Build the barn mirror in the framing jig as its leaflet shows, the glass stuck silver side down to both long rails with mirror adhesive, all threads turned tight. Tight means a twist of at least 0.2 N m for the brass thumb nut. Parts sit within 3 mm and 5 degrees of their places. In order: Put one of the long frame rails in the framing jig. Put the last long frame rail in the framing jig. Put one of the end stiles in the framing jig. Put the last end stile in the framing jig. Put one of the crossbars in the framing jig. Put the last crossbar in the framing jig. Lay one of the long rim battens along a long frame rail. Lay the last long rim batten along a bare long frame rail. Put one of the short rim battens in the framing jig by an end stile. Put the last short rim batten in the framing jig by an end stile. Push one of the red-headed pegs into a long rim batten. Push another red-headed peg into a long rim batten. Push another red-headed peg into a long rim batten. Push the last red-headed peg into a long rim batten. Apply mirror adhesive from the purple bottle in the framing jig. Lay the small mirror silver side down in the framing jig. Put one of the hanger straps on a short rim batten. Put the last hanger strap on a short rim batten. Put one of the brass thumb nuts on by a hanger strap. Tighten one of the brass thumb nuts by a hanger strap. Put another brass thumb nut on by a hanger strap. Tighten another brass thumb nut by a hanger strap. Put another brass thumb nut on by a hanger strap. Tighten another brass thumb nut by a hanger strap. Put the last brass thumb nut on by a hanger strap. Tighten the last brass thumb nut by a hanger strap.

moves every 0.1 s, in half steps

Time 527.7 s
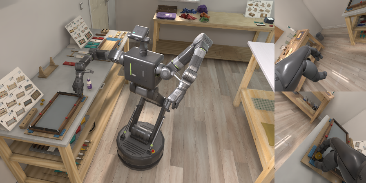C539 R387770574499600501497501400032t514523624i524570625m506570625r490541565l479539560e403731673 L555717475500600500576500565046t515484624i524423625m506423625r490460566l478461560e609646554

R500500496499400502500
R499498497500396500500
R499498497500392500500
R498498499500390500500e441368413
R498498499500390500500
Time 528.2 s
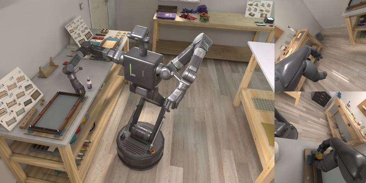C539 R387770574498600500580501440032t514523624i524570625m506570625r490541566l479539560e391709659 L555717475500600500576500565046t515484624i524423625m506423625r490460566l478461560e608646554

R504500495501422498500
R503496495501466498500
R502498501500492500500
hold
R500500500
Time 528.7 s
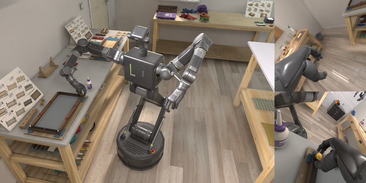C539 R387770574499600499593501462032t514523624i524570625m506570625r490541566l479539560e387698648 L555717475500600500576500565046t515484624i524423625m506423625r490460566l478461560e609646554

hold
Rt501504500i500497500m500496500
R500498496503504499500
R499498497503510497500t500504500i500496500m500496500
R501500498501518498500t500503500i500497500m500496500
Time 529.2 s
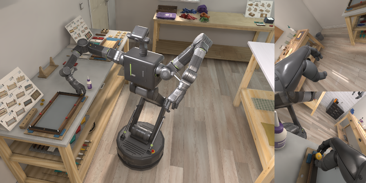C539 R387770574500600500591500459024t515527624i524567625m506566625r490541566l479539560e387698648 L555717475500600500576500565046t515484624i524423625m506423625r490460566l478461560e609646554

R500500500500544500500t500503500i500496500m500496500
R500500500500578500500t500501500
R500500500500598500500t501512497i499496499m500495498r500500499l500501499e545632598
R501500498500602500500t503524492i498490497m499488495r500500497l500500498
R500498500500604500500t505532486i497486495m499486493l501500497e555602558
